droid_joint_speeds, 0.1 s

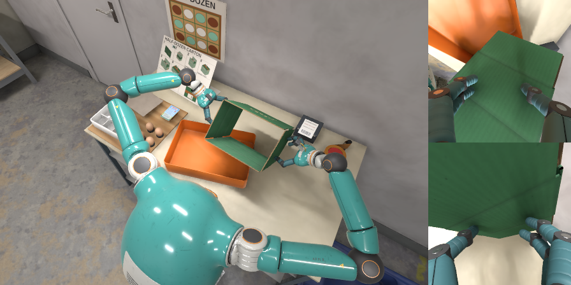R joints 85 90 -35 116 124 -60 47, 478 -148 290, 24 73 -64, 96 -9 26, 74, tips 0 -45 145, 12 51 145, -12 42 146. L joints 127 94 -87 110 -37 57 23, 478 156 290, 12 -73 -68, 96 -9 26, 77, tips 0 45 145, 12 -45 147, -12 -52 146. Torso joints 405. Base. Camera -110 -239 1117, 45 34 -83, 60 -80 -1

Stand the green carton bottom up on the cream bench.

[0.00, 0.00, 0.00, 0.00, 0.00, 0.00, 0.00, 0.44, 0.000, 0.000, 0.000, 0.000, 0.000, 0.000, 0.000, 0.000, 0.000, 0.00, 0.00, 0.00, 0.00, 0.00, 0.00, 0.00, 0.41, 0.000, 0.000, 0.000, 0.000, 0.000, 0.000, 0.000, 0.000, 0.000, 0.000, -0.095, -0.127, 0.10]
